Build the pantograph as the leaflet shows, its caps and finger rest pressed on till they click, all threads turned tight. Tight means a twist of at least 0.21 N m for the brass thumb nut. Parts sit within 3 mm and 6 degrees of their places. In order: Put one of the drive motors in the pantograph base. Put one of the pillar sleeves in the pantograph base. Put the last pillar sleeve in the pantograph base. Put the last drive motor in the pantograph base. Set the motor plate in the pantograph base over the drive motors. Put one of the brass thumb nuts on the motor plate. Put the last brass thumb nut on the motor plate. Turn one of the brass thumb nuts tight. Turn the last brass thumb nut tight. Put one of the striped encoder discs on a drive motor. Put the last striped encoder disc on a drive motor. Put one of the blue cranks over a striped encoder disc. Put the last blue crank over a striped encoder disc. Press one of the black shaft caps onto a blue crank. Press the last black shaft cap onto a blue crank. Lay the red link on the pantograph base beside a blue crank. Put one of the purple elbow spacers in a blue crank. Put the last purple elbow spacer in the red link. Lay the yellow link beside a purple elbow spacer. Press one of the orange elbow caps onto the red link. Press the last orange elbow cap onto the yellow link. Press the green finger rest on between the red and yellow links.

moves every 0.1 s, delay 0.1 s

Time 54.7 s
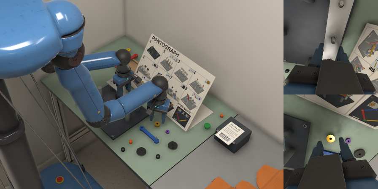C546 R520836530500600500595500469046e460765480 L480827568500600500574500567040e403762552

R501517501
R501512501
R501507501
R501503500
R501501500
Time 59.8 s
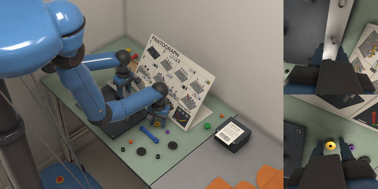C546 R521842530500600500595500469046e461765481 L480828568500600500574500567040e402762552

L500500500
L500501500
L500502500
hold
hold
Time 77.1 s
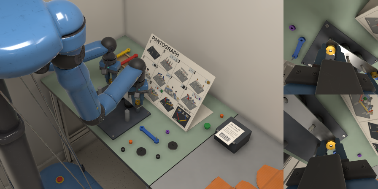C546 R497824550500600500600500495026e454766482 L463824587500600500580500441027e391765555

R498500499500558500500 L501500500500558499500
R498500499500558501500 L501500500500557499500
R498500499500557501500 L501500500500557500500
R498500499500557501500 L501500500500558499500
R497500499500557501500 L501500500500558499500
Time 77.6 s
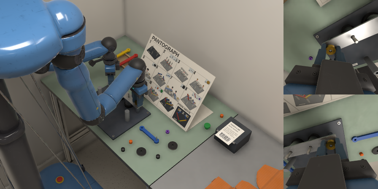C546 R497824550500600500540500408026e454766482 L463824587500600500482500402027e391765555

R497500499500558501500 L501500500500558499500
R497500500500558501500 L501500500500558500500
R497500500500557500500 L501500499500557500500
R497500500501557500500 L501500499500557499500
R498500500501558501500 L501500499500558499500
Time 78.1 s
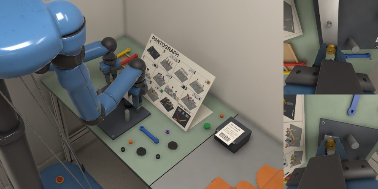C546 R497824549501600500428500431026e454766482 L464824587500600500402500482027e391765555

R498500500501558501500 L501500499500558499500
R498500501500557500500 L501500499500558500500
R498500501500557500500 L500500499500558500500
R498500501501554500500 L500500499499554500500
R498500501501533500500 L500500499499533500500
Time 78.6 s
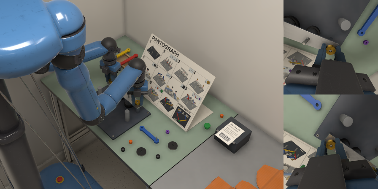C546 R497825549500600500402500521026e454766482 L464825587500600500430499572027e391765555

R499499501501511500500
hold
L500500499500500499500
hold
hold
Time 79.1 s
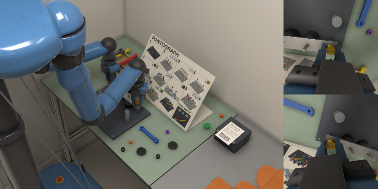C546 R497825549501600500405501530026e454766482 L464825587500600501438500578027e390765554

R499499501500500501511 L500500499499500500510
hold
R499499501501499500500
hold
R499500500500495500500 L500500500500495500500
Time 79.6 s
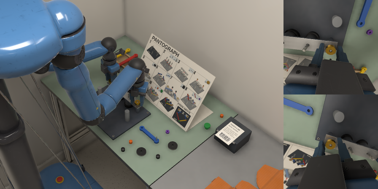C546 R497824550500600500405500530037e454766482 L464825587500600500438500578037e390765555

R500500499500475500500 L500500500500475500500
R500500499500454500500 L500500500500454500500
R500500500500445500500 L500500500500444500500
R500500500500442500500 L500500500500442500500
R500500500500442500500 L500499500500442500500
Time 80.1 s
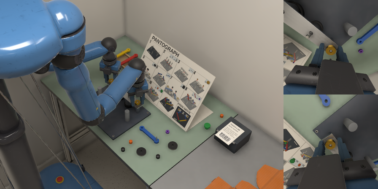C546 R497824550500600500413500451037e454766482 L464825587500600500400500508037e391765555

R500500500500443500500 L500499500500442500500
R500500500500443500500 L500500500500443500500
R500500500500442500500 L500500500500443500500
R500499500500442500500 L500500500500443500500
R500499500500443500500 L500500500500442500500
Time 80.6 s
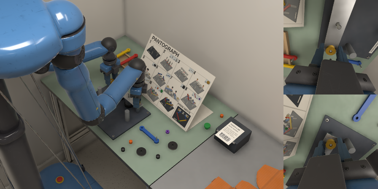C546 R497824550500600500505500400037e454766482 L464825587500600500448500415037e391765555

R500500500500443500500 L499500500500442500500
R500500500500442500500 L499499500500443500500
R500499500500443499500 L500499500500443500500
R500499499500443499500 L500500500500443500500
R499500499500443500500 L500500500500443500500
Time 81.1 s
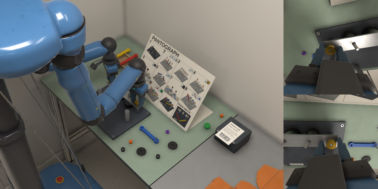C546 R497824550500600500591500459037e454766482 L464825587500600500553500415037e391765555

R499500500499442500500 L500500500500442499500
R500500500499442500500 L500500500500442499500
R500500500500443500500 L500500499499443500500
R500500500500443500500 L500499500499443500500
R500500500500442500500 L500499500500442500500
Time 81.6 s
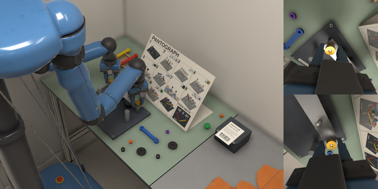C546 R497825550500600500577500563037e454766482 L464825587500600500600500510037e391765555

R500499500500442500500 L500500500500442500500
R500499500500443500500 L500500499500443500500
R500500500500443500500 L500499500500443500500
R500500500500442500500 L499500500500442500500
R500500500500443500500 L499500500500443500500
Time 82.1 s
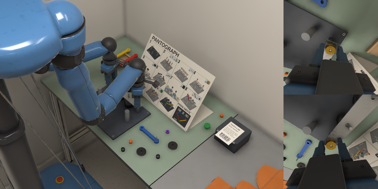C546 R497825550500600500467500594037e454766482 L464825587500600500525500597037e391765555

R500499500501447500463 L500500500500447500463
R500499500501467500500 L500499500500467500500
R500500500500489500500 L500499500500489500500
hold
R499500500500500500500 L500500500500500500500
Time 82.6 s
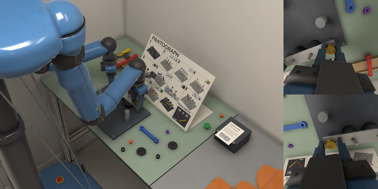C546 R497824550500600500433500574037e454766482 L464825587500600500485500599027e391765555

hold
hold
hold
R499500501500504500500 L500500499500504500500
R499500501500524500500 L500500500500525500500
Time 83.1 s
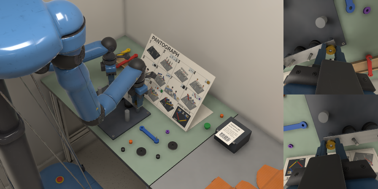C546 R497824549500600500438500579026e454766482 L464825587500600500493500600027e391765555

R499500501500546500500 L500500500500547500500
R499500501500556500500 L500500500500555500500
R500500500500558500500 L500500500500557500500
R500500500500558500500 L500500500500557500500
R500500500500558500500 L500500500500558500500
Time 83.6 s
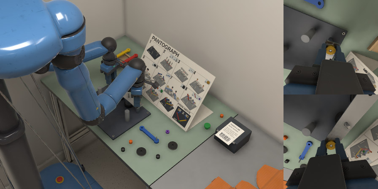C546 R497825550500600500539500592026e454766482 L464825587500600500584500555027e391765555

R500500500500558500500 L500500500500558500500
R499500499500558500500 L500500500500558500500
R499500499500557500500 L500500500500557500500
R499500499500557500500 L500500500500557500500
R499500499500558500500 L500500500500558500500
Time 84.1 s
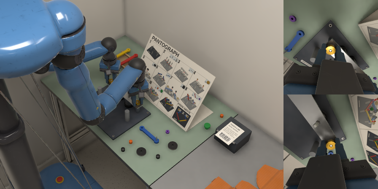C546 R497825550500600500599500517026e454766482 L463825587500600500591500459027e390765555

R499500499500558500500 L501500500500558500500
R498500499500558500500 L501500500500558500500
R498500499500557500500 L501500500500557499500
R498500499500557500500 L501500500500557499500
R498500499500558500500 L501500500500558500500
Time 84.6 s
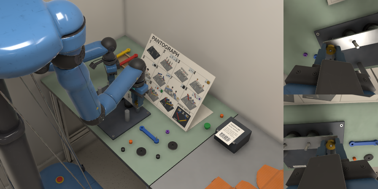C546 R497825550501600500550500413026e454766482 L463825587500600500493500400027e390765555

R497500499500558501500 L501500500500558500500
R497500499500557501500 L501500500500558499500
R497500500500557501500 L501500499500558499500
R497500500501558501500 L501500499500557500500
R497500500501558500500 L501500499500557500500
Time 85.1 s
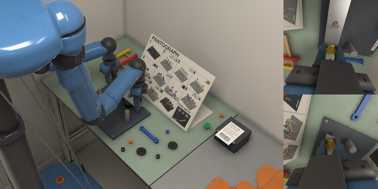C546 R497825549500600500454500411026e454766482 L463825587499600500413500451027e391765555

R497500500500557500500 L501500499500558499500
R497500501501557501500 L501500499499558499500
R498500501501557501500 L501500499499558500500
R498500501501557500500 L501500499500558500500
R498500501500553500500 L500500499500553499500
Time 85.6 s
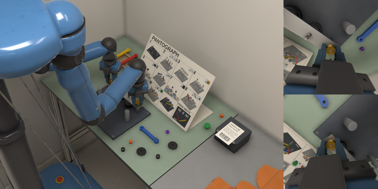C546 R497825549500600500400500501026e454766482 L464825587500600500418499557027e391765555

R498500501500533500500 L500500500500533499500
R499500501501511500500
hold
hold
R499500501500500500511 L500500500500500500510
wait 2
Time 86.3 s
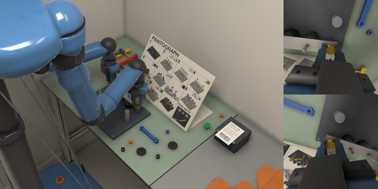C546 R497825549500600500405501531026e454766482 L464825587500600501438500578027e390765554

hold
L500500500
hold
R500499500500486500500 L500500499500487500500
R500499500500463500500 L500500499500463500500
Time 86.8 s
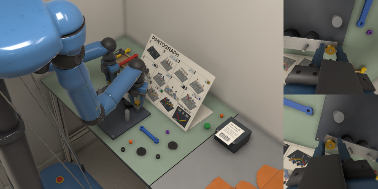C546 R497825550500600500404500527037e454766482 L464825587500600500435500576037e390765554

R500499500500448500500 L500500500499448500500
R500500500500443500500 L500499500499443500500
R500500500500443500500 L500499500500442500500
R500500499500443500500 L500500500500443500500
R500500499500442500500 L500500500500443500500
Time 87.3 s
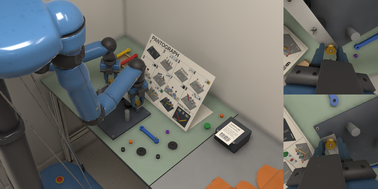C546 R497825550500600500425501434037e454766482 L464825587500600500401500486037e390765555

R499500500500442500500 L500500500500442500500
R499500500499443500500 L500500500500442500500
R500500500499443500500 L499500500500443500500
R500499500500442500500 L499500500500443500500
R500499500500442500500 L500499500500443500500
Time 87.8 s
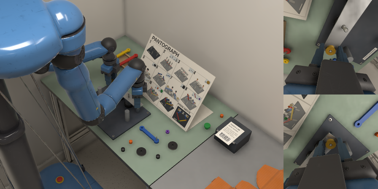C546 R497825550500600500526500404037e454766482 L464825587500600500468500405037e390765554

R500500500500443500500 L500499500500443500500
R500500500500443500500 L500500500499442500500
R500500500500443500500 L500500500499442500500
R500500500500442500500 L500500500500443500500
R500500500500442500500 L500500500500443500500
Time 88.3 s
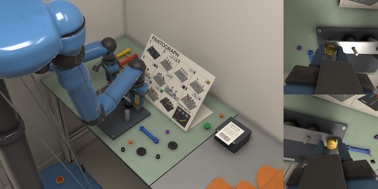C546 R497825550500600500598500480037e454766482 L464825587500600500570500429037e391765555

R500499500500443500500 L500499499500442500500
R500499500500443500500 L500499499500442500500
R500500500500442499500 L500500500500443500500
R500500499500442499500 L500500500500443500500
R500499500500443500500 L500500500500442500500
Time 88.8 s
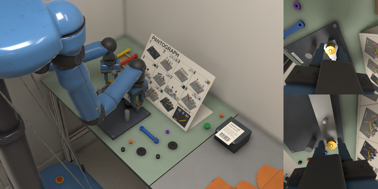C546 R497825550500600500561500579037e454766482 L464825587500600500595500531037e391765555

R500500500500443500500 L500500500500442500500
R500500500500443500500 L500500500500443500500
R500500500500442500500 L500499500500443500500
R500499500500443500500 L499499500500443500500
R500499500500456500463 L500500500500456500463
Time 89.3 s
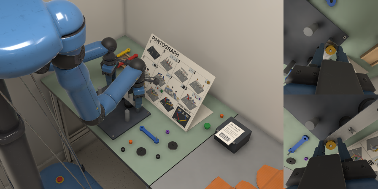C546 R497825550500600500457500590037e454766482 L464825587500600500514500599037e391765555

R499500500500479500500 L500500500500479500500
hold
hold
hold
hold
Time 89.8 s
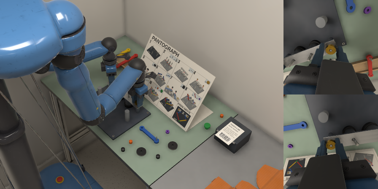C546 R497825549500600500432500574026e454766482 L464825587500600500485500599037e391765555

hold
hold
hold
hold
R499500501500513500500 L499500499500513500500
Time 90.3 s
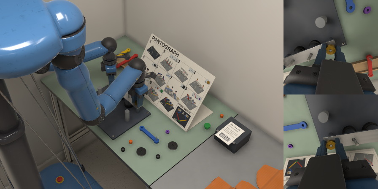C546 R497825549500600500432500574026e454766482 L464825587500600500485500599027e391765555

R499500501500537500500 L499500499500537500500
R499500501500553500500 L499500500500553500500
R499500500500558500500 L499500500500557500500
R499500500500558500500 L499500500500557500500
R499500500500558500500 L500500500500557500500
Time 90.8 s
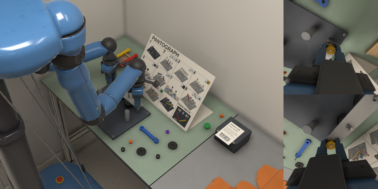C546 R497825550500600500518500598026e454766482 L464825586500600500570500572027e390765555

R499500500500558500500 L500500501500557500500
R499500500500557500500 L500500501500558500500
R499500499500557500500 L500500501500558500500
R499500499500558500500 L500500501500557500500
R499500499500558500500 L500500501500557500500
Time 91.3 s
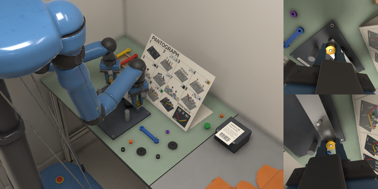C546 R497825550500600500596500528026e454766482 L463825586500600500595500470027e390765555

R499500499500558500500 L501500501500558500500
R498500499500557500500 L501500501500558499500
R498500499500557500500 L501500501500557499500
R498500499500558501500 L501500500501557500500
R498500499500558501500 L501500500501558500500
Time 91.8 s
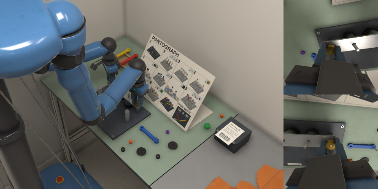C546 R497825550500600500568500426026e454766482 L463825587500600500516500401027e390765555

R498500499500557501500 L501500500500558499500
R497500499500557501500 L501500500500558499500
R497500500500557501500 L501500500500557500500
R497500500500558501500 L501500500500557500500
R497500500500558500500 L501500500500558499500
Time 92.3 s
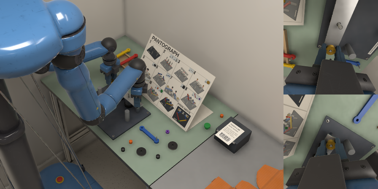C546 R497825549501600500454500411026e454766482 L464825587500600500413500451027e391765555

R497500500501558500500 L501500500500558499500
R498500500501557501500 L501500499500557499500
R498500500501557501500 L501500499500558500500
R498500501500558500500 L501500500500558500500
R498500501500558500500 L500500500500558499500
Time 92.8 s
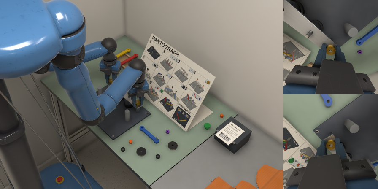C546 R497825549500600500400500490026e454766482 L464825587500600500412500547027e391765555

R498500501501544500500 L500500500500545500500
R498500501501520500500 L500500500500521500500
hold
hold
R499500501500500501511 L501500500500500500511
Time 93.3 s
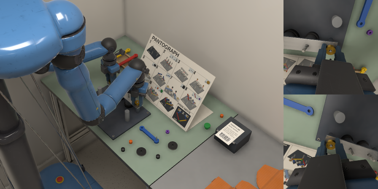C546 R497825549501600500405501530026e454766482 L464825587500600500438500578027e390765555

hold
hold
hold
L500500500
hold
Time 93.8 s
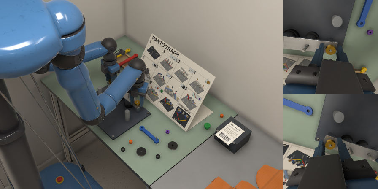C546 R497825550500600500405500530037e454766482 L464825587500600500438500578038e391765555

R500499499500496500500 L500499499500496500500
R500499499500477500500 L500499500500477500500
R500500500500457500500 L500500500500456499500
R500500500500449500500 L499500500500448499500
R500499500501448500500 L499500500500447500500
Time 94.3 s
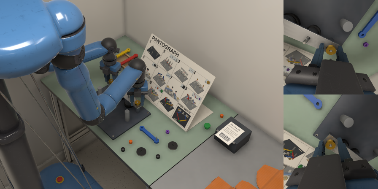C546 R497825550500600500403500476037e454766482 L464825587500600500406500534038e390765554

R499500500501448500500 L500500500499446500500
R500500500500448500500 L501500500500446500500
R500500500500447500500 L500499500500446500500
R500500500500447500500 L500499500500447500500
R500500500500448500500 L500500500500447500500
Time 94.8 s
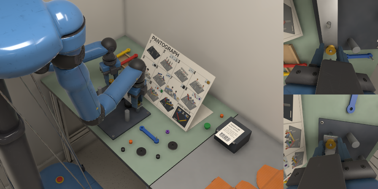C546 R497825550500600500478500402037e454766482 L464825587500600500430500429038e390765555

R500499500500447500500 L500500500500446500500
R500499500500447500500 L500500500500446500500
R500500500500448500500 L500500500500447500500
R500500500500448500500 L500500499500447500500
R500500500500448500500 L499499499499446500500
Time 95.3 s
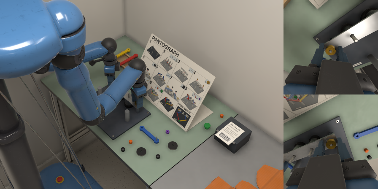C546 R497825550500600500564500423037e454766482 L464825587500600501515501401038e391765555

R500499500500447500500 L499499500499446499500
R500499500500447500500 L500500500500447500500
R499500500500448500500 L500500500500447500500
R500500499500448500500 L500500500500446500500
R500500499500447500500 L500500500500446500500
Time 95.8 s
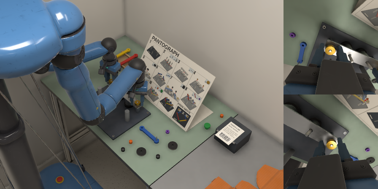C546 R497825550500600500599500513037e454766482 L464825587500600500593500462038e390765555

R500500500500447500500 L500499500500447500500
R500500500500448500500 L500499500500447500500
R500499500501448500500 L500500500500446500500
R500499500501447500500 L500500500500446500500
R500500500500447499500 L500500500500446500500
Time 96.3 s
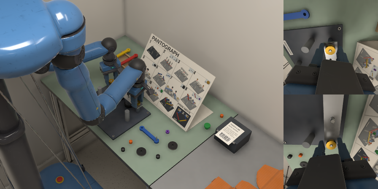C546 R497825550500600500541500591037e454766482 L464825587500600500580500560038e391765555

R500500500500448499500 L500500500500447500500
R499500500500451500463 L500500500500451500463
R499500500500470500500 L500500500500469499500
R500500500500490500500
L499499500500499500500
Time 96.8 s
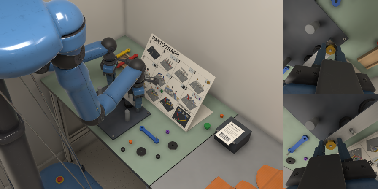C546 R497825550500600500475500597030e454766482 L464825587501600500523500597027e390765555

hold
hold
R500499500500504500500 L500499500500504500500
R500499500500524500500 L500499500500524500500
R500499500500545500500 L499499500500546500500
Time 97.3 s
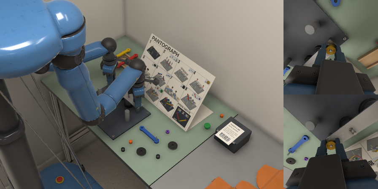C546 R497825550500600500490500600026e454766482 L464825587500600500539500592027e390765555

R500499500500554500500 L499499500501555500500
R500499500500556500500 L500499500501557500500
R500499499500556500500 L500499501500557500500
R500499499500556500500 L500499501500557500500
R499499499500555500500 L500499501501557500500
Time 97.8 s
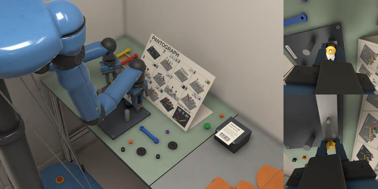C546 R497825550500600500588500548026e454766482 L464825586500600500600500498027e390765555

R499499499500555500500 L500499501501557500500
R499499499500556500500 L501499501500558500500
R499499499500556500500 L501499501500557500500
R498499499500556500500 L501499501500557499500
R498499499500555501500 L501499500500557499500
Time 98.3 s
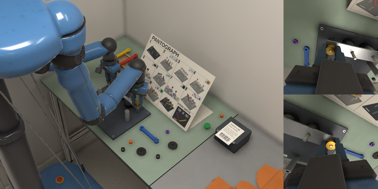C546 R497825550501600500584500446026e454766482 L464825587500600500544500410027e391765555

R498499499500555501500 L500499500501557499500
R498499499500556501500 L500499500501558499500
R497499499500556501500 L500499500500557500500
R497499499500555500500 L500499500500557500500
R497499499500555500500 L500499500500557500500
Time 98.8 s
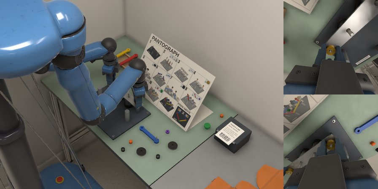C546 R497825550501600500504500400026e454766482 L464825587500600500449500414027e390765555

R497500500501553501500 L500499500500554499500
R497500500501539501500 L500499500500539499500
R499499500500522500500 L500499500500521500500
L500499500501510500500
R500500499500503500500
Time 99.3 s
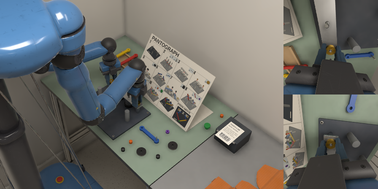C546 R497825550500600500447500415027e454766482 L464825587500600500409500459027e390765555

L500499500500501500500
hold
R500500499500501500500 L500499500500502500500
R500500499500507500500 L500499500500508500500
R500500499500513500500 L500499500500514500500
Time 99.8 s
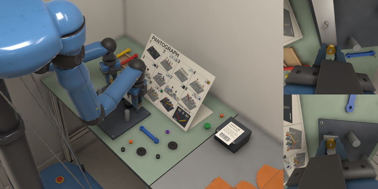C546 R497825550500600500442500418027e454766482 L463825587500600500407500464027e390765555

R499500499500510500500 L501499500500510500500
L501499499500504500500
hold
hold
R499500499500508500500
